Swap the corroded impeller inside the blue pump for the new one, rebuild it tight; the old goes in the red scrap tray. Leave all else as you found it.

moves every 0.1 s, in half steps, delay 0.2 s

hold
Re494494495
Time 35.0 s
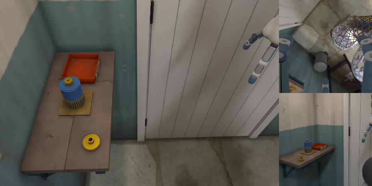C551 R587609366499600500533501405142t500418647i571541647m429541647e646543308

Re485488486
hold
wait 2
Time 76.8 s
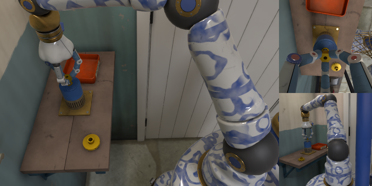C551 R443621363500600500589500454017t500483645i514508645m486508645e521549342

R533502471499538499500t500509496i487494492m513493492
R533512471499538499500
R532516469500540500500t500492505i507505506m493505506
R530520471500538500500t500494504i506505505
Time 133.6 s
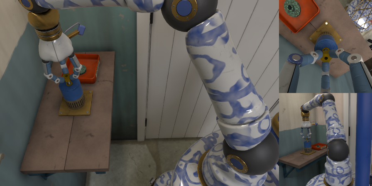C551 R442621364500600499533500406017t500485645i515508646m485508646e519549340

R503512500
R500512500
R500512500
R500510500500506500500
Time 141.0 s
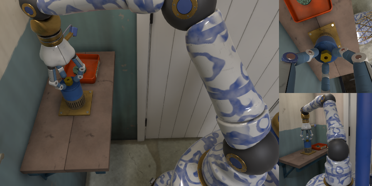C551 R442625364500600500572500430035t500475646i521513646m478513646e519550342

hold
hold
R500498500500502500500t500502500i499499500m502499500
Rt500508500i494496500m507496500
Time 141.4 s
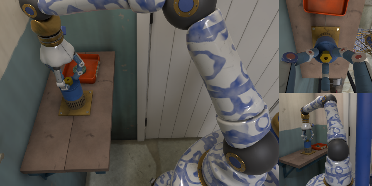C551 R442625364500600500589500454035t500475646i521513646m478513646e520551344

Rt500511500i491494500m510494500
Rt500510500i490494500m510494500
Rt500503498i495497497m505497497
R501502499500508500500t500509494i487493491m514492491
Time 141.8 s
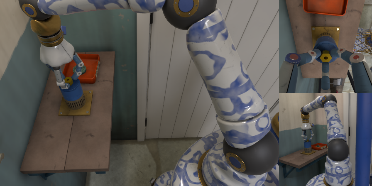C551 R442625364500600500589500454020t500483647i516509647m484509647e520551343

R500502500500548500500t500516490i479488485m522488484
R500498500500588500500t500517491i478488486m522487485
R500498500500608500500
R501498501500610500500m520487486
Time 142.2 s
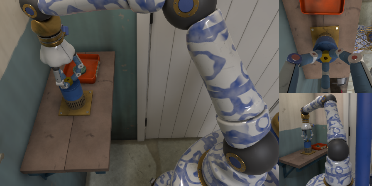C551 R442625364500600500574500433018t500484645i516508645m486509646e519550342

R500498500501612501500i478490486e495494485
R501498499503610500500
R501496499500610500500
R500496500500612500500
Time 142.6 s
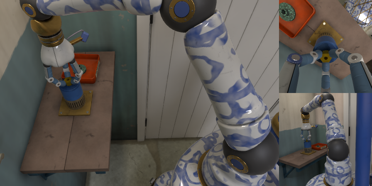C551 R442625364499600500501500400017t500484645i515508645m486509646e518549338

R500496500500610500500
R500496500500612500500
R500496500500610500500
R500496500501610499500
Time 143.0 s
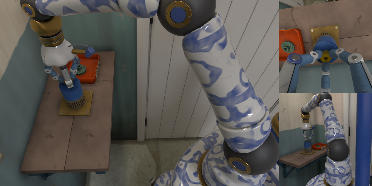C551 R442625364500600500426499432017t500484645i515508645m486508646e516548333

R500496500501612499500
R500496500501612501500
R500496500501610501500
R500496500500610500500
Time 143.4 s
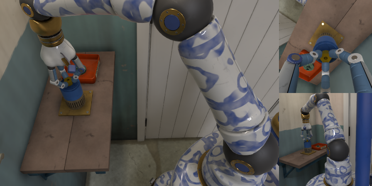C551 R442626364500600500400500499017t500484645i515508645m486508646e514547330

R500496500500610500500
R500496500501612499500e494500489
R500496500501610499500
R500496500501612501500
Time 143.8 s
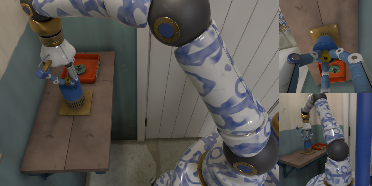C551 R442626364500600499440500580017t500484645i515508645m486508646e512547326

R500496500501610501500
R500496500500610500500
R500496500501610499500
R500496500501612499500
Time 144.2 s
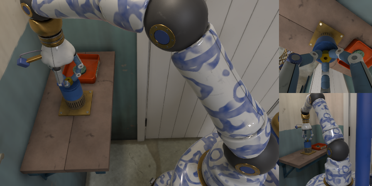C551 R442626364500600500509501600017t500484645i515508645m486508646e511547323

R501496501501612499500
R501496501503612500500
R500496500503610500500
R501496501500610500500
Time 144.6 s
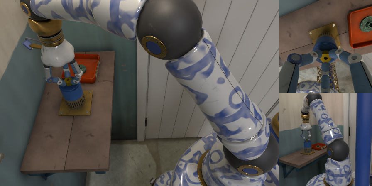C551 R442626364500600499580500560017t500484645i515508645m485508646e508548320

R501494501500612500500
R500494500501604499500
R500496500501564499500e497502494
R501494499500522500500
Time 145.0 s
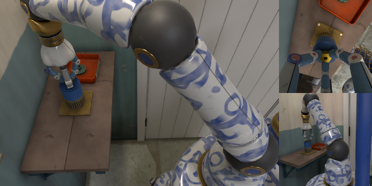C551 R442626364500600499598500481017t500484645i515508645m485508646e506549316

R503494500500504500500
hold
hold
Rt500513493i484492491m516489490
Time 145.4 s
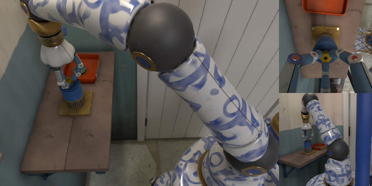C551 R442626364500600500589500454017t500484645i515508645m485508646e505549315

R500494500500498500500t500504498i494497497m506496497
R500496500t500499500i501500500m500501500
R500496500500490500500t500499500i501500500m499501500
R500498500500452500500t500498500i501501500m499501500
R500500500500412500500t500498500i501501500m499501500
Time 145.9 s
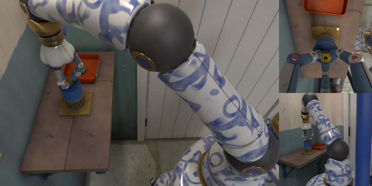C551 R442626364500600500589500454020t500483646i516509646m484509646e505549315

R501500499500392500500t500495500i504502500m496502500
R500500500499388501500t500494500i505503500m496503499
R500500500497388500500m496503499
R500500500499388499500i502501500m498501500
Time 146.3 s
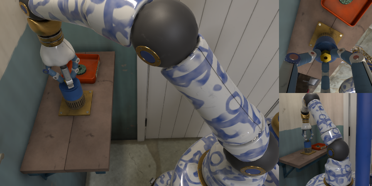C551 R442625364500600500598500518028t500478646i519511646m481511646e508548318

R500500500500388500500t500500501i500500501
R500498500499390501500
R500498500499390501500
R500500500500388500500
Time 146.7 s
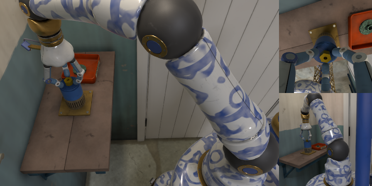C551 R442625364500600500552500585034t500475646i522512646m478512646e510547322

R501500499500388500500
R500500500499390499500
R500500500499388499500
R500500500497390500500
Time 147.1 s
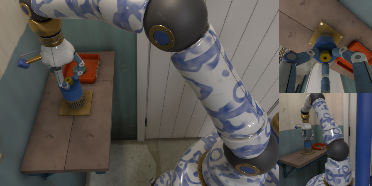C551 R442625364500600500482500598034t500475647i522512647m478512646e511547324

R500498500499390501500e513502524
R500498500500390500500
R500500500500390500500
R500500500499388499500
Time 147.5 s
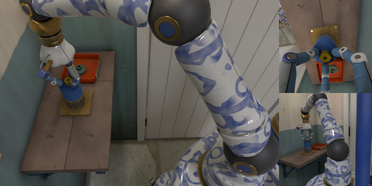C551 R442625364500600500410500543034t500475647i522512647m478512646e514547329

R500500500499390499500
R500500500499390501500
R500500500499388501500
R500500500500390500500
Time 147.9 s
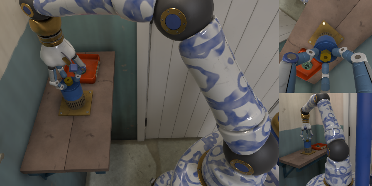C551 R442625364500600500407500462034t500475647i521512647m478512646e516548333

R500500500500388500500
R500500500499388499500
R500500500499390499500
R500500500500390500500e511506524
